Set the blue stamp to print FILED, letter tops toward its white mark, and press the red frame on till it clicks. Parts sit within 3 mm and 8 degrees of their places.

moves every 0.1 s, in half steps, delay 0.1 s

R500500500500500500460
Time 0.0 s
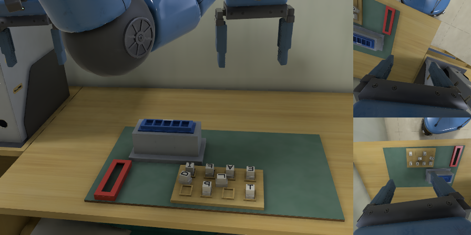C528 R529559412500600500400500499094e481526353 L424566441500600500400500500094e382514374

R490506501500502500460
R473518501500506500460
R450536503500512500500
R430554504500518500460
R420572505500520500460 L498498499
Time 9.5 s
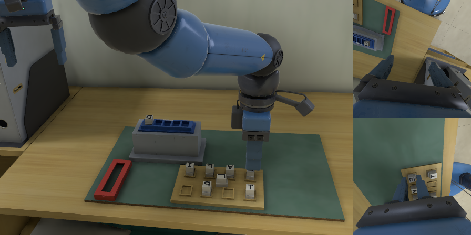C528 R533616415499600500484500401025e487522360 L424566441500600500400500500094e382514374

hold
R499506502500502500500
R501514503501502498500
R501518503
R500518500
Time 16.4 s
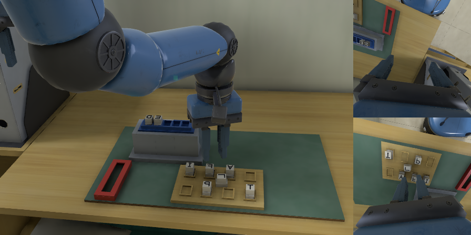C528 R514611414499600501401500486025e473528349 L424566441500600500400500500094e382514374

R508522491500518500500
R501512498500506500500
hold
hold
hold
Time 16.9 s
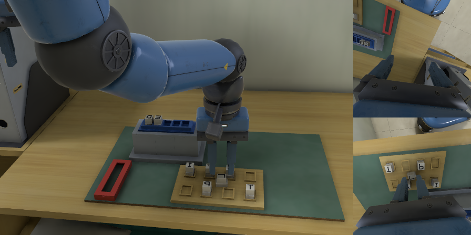C528 R517616411500600500400500506025e475528349 L424566441500600500400500500094e382514374

R500506500
R501514498
R501518498
R500518500
R500514500
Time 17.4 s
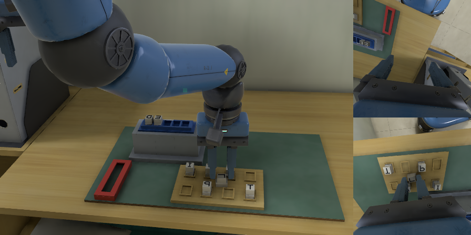C528 R517619411500600500400500506025e475528350 L424566441500600500400500500094e382514374

R498510499
R498506499
hold
hold
R500498500500500500487
hold
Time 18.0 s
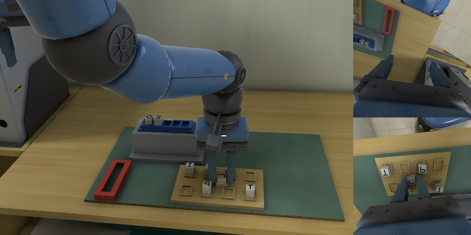C528 R517621411500600500400500506025e476527352 L424566441500600500400500500094e382514374

hold
R500500500
R500496500
R500480500
R498462503500506500500
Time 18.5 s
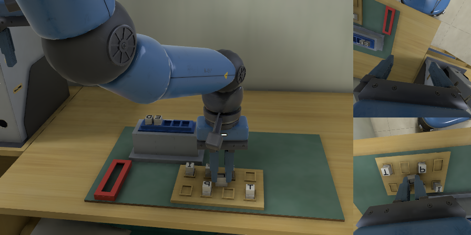C528 R517620411500600500400500506017e476527351 L424566441500600500400500500094e382514374

R486446517498524499500
R474436536497544498500
R461442551494568498500
R455452561491588499500
R451464566490596501500
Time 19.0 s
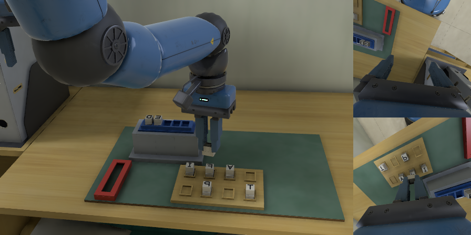C528 R510605420501600497411502546017e473528352 L424566441500600500400500500094e382514374

R448472568491600503500
R445480572492602504500
R445486572494602506500
R451492563497590505500
R459500555497572505500
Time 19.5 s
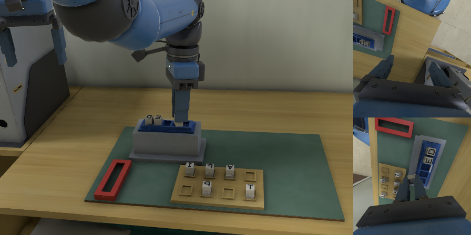C528 R495599439491599491486507599017e475521369 L424566441500600500400500500094e382514374

R471508536498546503500
R486514517501520503500
R497512505502506501500
hold
R500500500
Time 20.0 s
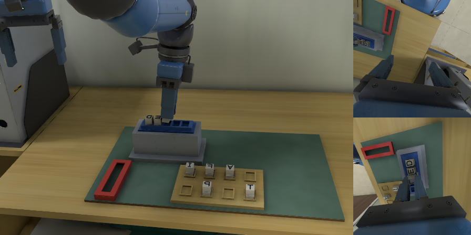C528 R490602446487599493515509599017e476516377 L424566441500600500400500500094e382514374

hold
hold
R500502500
R501506498
R501508498
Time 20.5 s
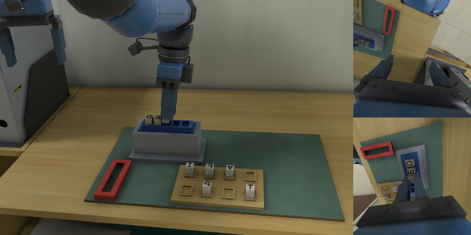C528 R490602446487599494515508599017e476516378 L424566441500600500400500500094e382514374

R500506500
R502502501
R505502503501502498500
R503504502503502492500
R500504500506500487500
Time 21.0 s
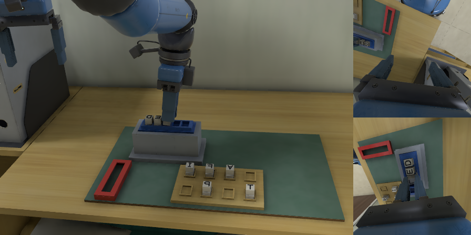C528 R490604446488599494515508598017e476516379 L424566441500600500400500500094e382514374

R500508500509500482500
R498510499509500482500
R500508500505500489500
R500504500
hold
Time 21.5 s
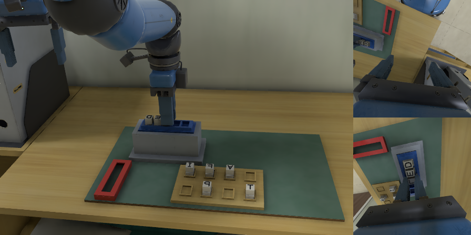C528 R490605446500600500516500599017e472520373 L424566441500600500400500500094e382514374

hold
R500502500500500500510
R500502500500500500508
hold
hold
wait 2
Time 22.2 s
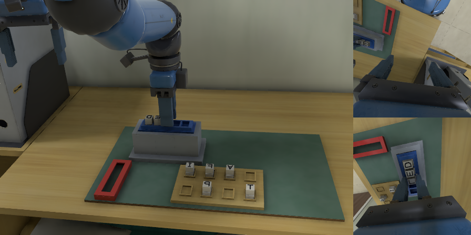C528 R490606446500600500516500599025e472520373 L424566441500600500400500500094e382514374

R498492499
R499478497
R505468489
R515470467
R526484443
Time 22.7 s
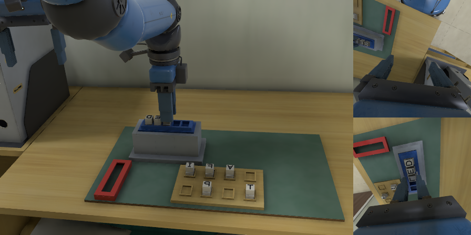C528 R490602445500600500516500599025e471521370 L424566441500600500400500500094e382514374

R536510423
R538530417
R533542428
R525546447
R516546465500502500500
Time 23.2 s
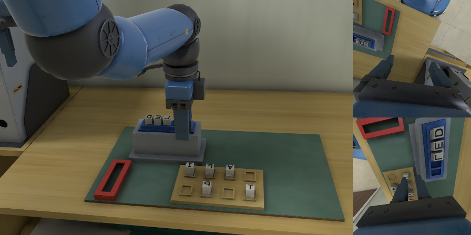C528 R499605426500600500516500599025e471528354 L424566441500600500400500500094e382514374

R510542478
R504530491
R502518497
R501508498
hold
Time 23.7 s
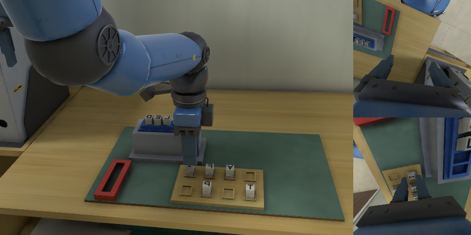C528 R502615420500600500517500599025e471528352 L424566441500600500400500500094e382514374

hold
R499506502
R500516500
R500518500
R500518500
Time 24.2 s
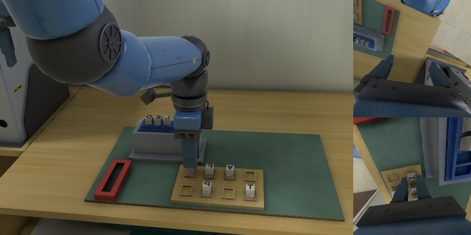C528 R502617420500600500517500599025e472528353 L424566441500600500400500500094e382514374

R498516499
R500510500
R500504500
hold
hold
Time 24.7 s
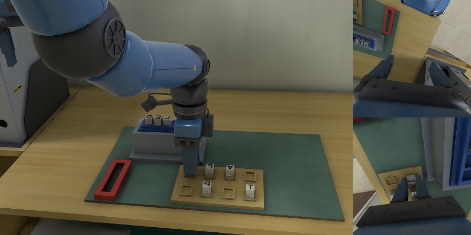C528 R502621420500600500517500599025e472527355 L424566441500600500400500500094e382514374

R500500500500500500487
hold
hold
hold
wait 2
R500496500
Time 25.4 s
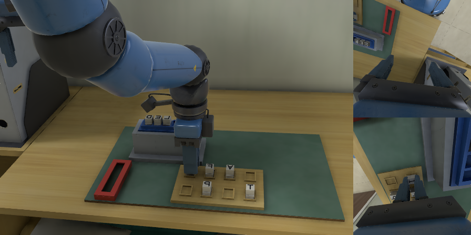C528 R502621421500600500517500599017e472527355 L424566441500600500400500500094e382514374

R500478500
R498458503499500502500
R493436522498500503500
R486422543496498507500
R480430566494498513500
